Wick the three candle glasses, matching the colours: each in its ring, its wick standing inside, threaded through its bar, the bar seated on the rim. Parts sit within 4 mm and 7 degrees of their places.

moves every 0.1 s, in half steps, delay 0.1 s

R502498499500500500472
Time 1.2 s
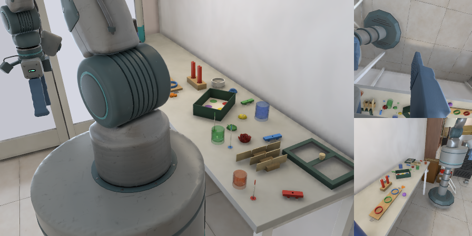C530 R396608461500600500469501595090e437469418

R511500501
R526504505
R552508512500502500500
R577514521500506500500
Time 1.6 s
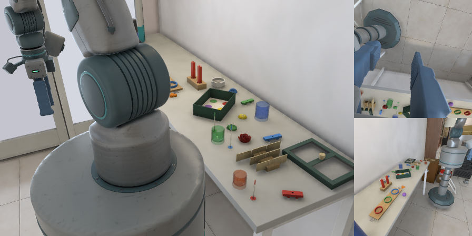C530 R401610463500600499469501595062e439469419

R597520525500510500500
R606522527500514500500
R609522528502518499500
R609524530502520499500
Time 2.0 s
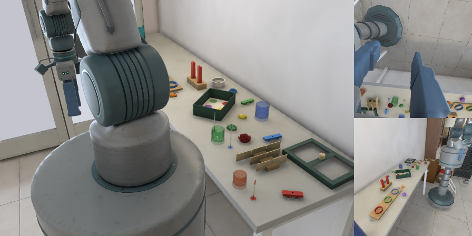C530 R419614468500600499477501597062e445469424

R611524528501520498500
R611524528501520498500
R609524528501520498500
R609524530499520498500
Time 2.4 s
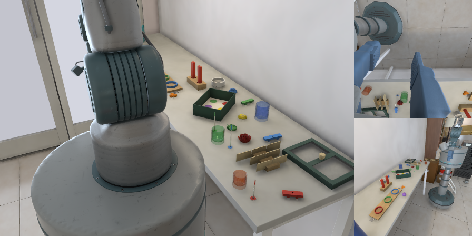C530 R442619474499600500492500600062e456470431

R609522530499520498500
R609524528501520498500
R609524528501520498500
R609524528501520498500
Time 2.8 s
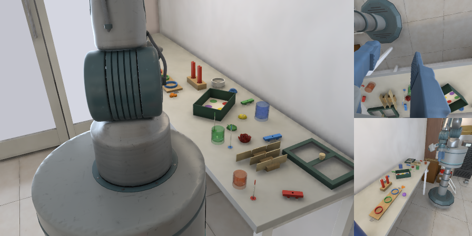C530 R465625481499600499506501600062e468474439

R609522530501520498500
R609522528501520498500
R607522529501520498500
R607522529501520498500
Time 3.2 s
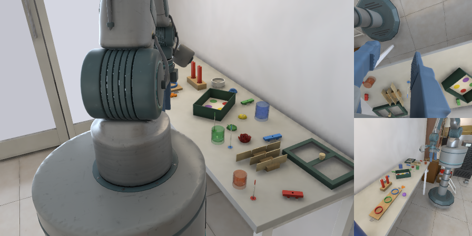C530 R490631488499600499523501597062e485480446

R607524529501520498500
R607524529501520498500
R607526531501520498500
R607528531501518498500
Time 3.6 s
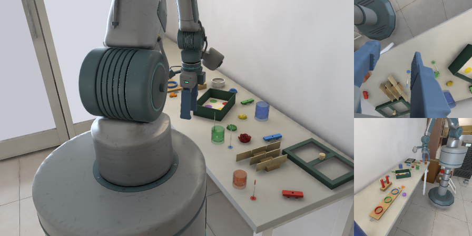C530 R510636494499600500535501594062e496486449

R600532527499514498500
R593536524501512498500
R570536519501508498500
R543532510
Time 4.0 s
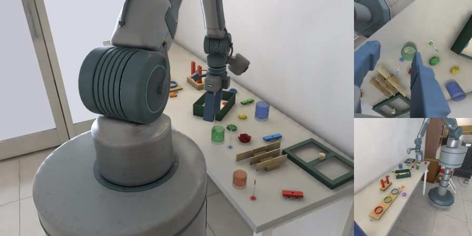C530 R532644501499600500545501589062e511499454

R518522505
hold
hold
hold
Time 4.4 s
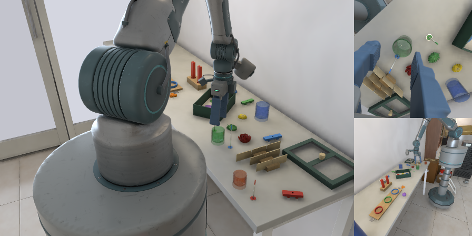C530 R535647501500600500545500589062e513502455

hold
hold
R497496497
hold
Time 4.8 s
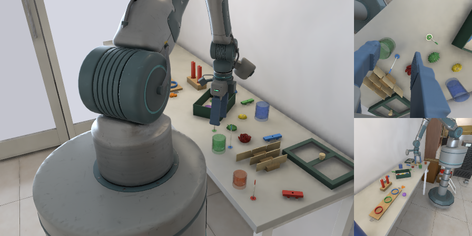C530 R535647501500600500545500589062e513501455

hold
R499496496
hold
R498496494
R497498484
R497498470
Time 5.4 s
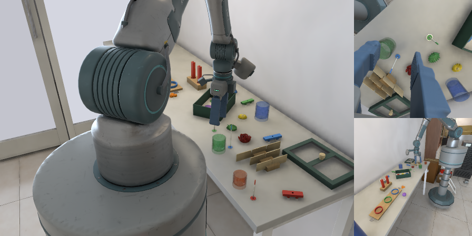C530 R535647501500600500545500589062e513501455

R496498451
R492500440
R493504448
R494506466
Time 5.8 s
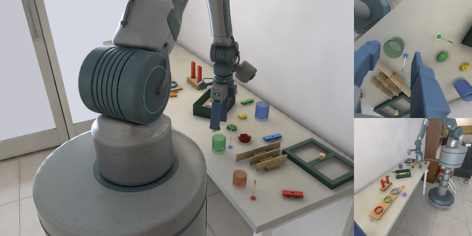C530 R534648492500600500545500589062e514498452

R497502484
R498500492
hold
hold
R499506498
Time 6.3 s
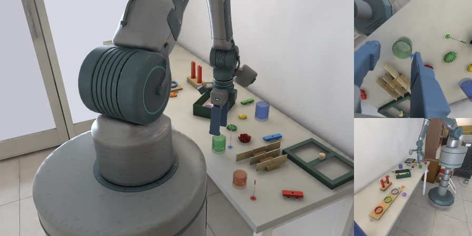C530 R533649488500600500545500589062e514497451

R499520498
R501538498
R501550498
R499552498
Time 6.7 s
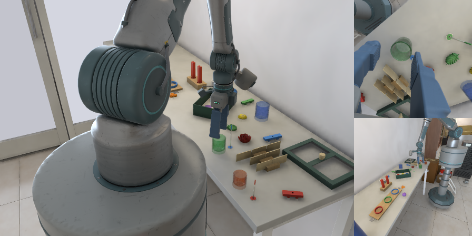C530 R534655488500600500545500589062e516504455

R498544499
R497530497
R499518498
R499508498
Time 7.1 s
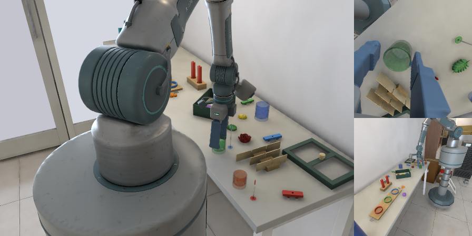C530 R533663488500600500545500589062e518509457

hold
hold
R499498498500500500479
R499498498
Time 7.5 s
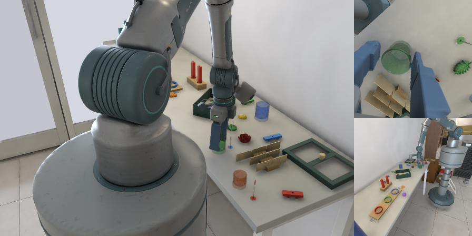C530 R534665488500600500545500589062e518510458

hold
hold
hold
hold
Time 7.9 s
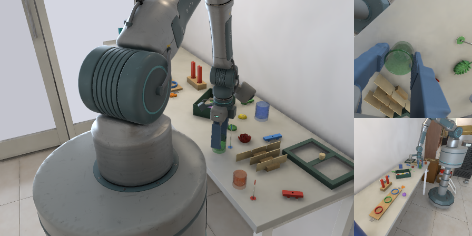C530 R534665488500600500545500589047e518510458

R499496496
R499486496
R499472498
R498452499
R498434499
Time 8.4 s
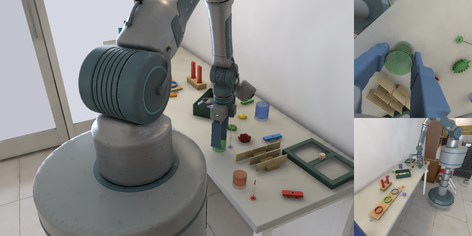C530 R534661488500600500545500589047e517506456

R499418496
R499408496
R499412496
R499424498
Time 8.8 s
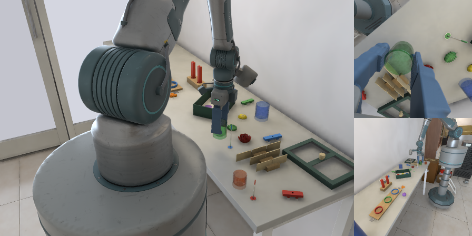C530 R534644488500600500545500589047e513492448

R499444498
R499462498
R499482496
R499492498
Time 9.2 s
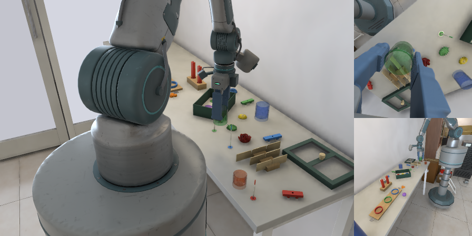C530 R534634488500600500545500589047e511487444

hold
hold
R497498497
B500504500
B499511500
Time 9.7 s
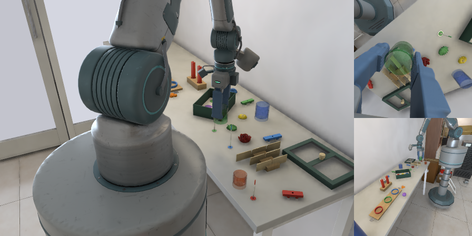C530 R534634488500600500545500589047e511487444

B497519500
B496526500
B496533500
B495540500
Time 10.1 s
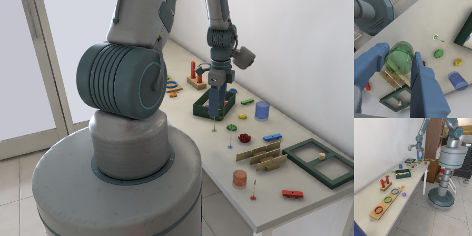C530 R530634496500600500545500589047e506487454

B494547500
B493552500
B492557500
B492562500
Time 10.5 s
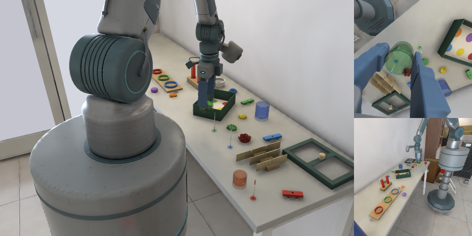C530 R521634514500600500545500589047e497487474

B492566500
B491568500
B491569500
B491570500
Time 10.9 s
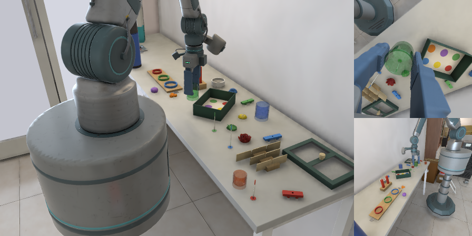C530 R509634540500600500545500589047e485487500

B491571500
B491570500
B491569500
B491566500
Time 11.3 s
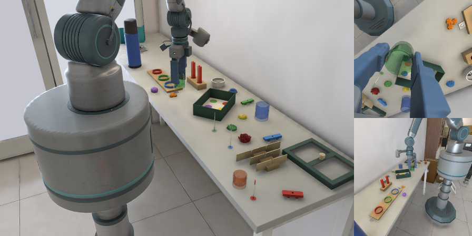C530 R497634567500600500545500589047e472487527

B492562500
R499496496 B492558500
B493553500
B494548500
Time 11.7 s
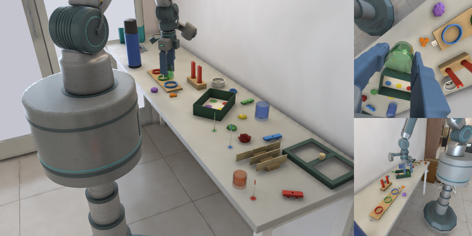C530 R485634591500600500545500589047e461487549

B495541500
B495535500
B496527500
B498520500
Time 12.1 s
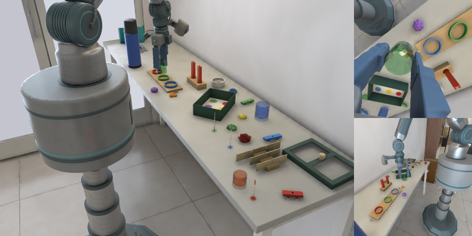C530 R478634606500600500545500589047e455487563

B499512500
hold
hold
R498498499 B500500500
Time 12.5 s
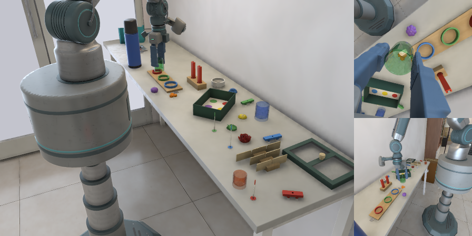C530 R477634610500600500545500589047e454487566

R498502513
R496506528500498500500
R494508537500490500500
R494510543500480500500
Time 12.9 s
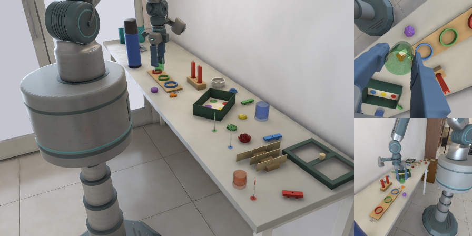C530 R476635613500600500545500590047e453489568

R493512546502470499500
R493512548502464499500
R495512545502464499500
R495512545502464499500
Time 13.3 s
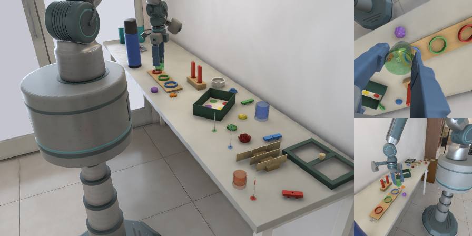C530 R475638624500600499522501597047e452496575

R495514545502462499500
R495514545500462500500
R495514545500462500500
R495516545502462499500
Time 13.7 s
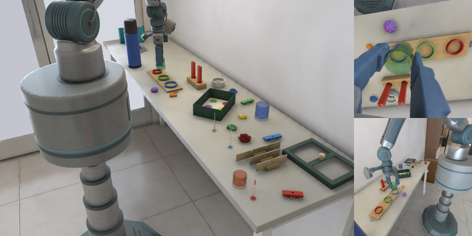C530 R474642634500600499495501600047e451503580

R494518543502464499500
R494518543502464499500
R494520542502468499500
R495524539500474500500
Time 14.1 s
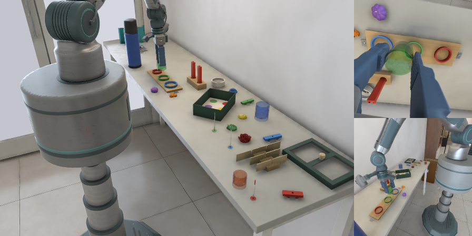C530 R473647644500600500468500595047e450511585

R496526528500486500500
R497524520
R498514507
hold
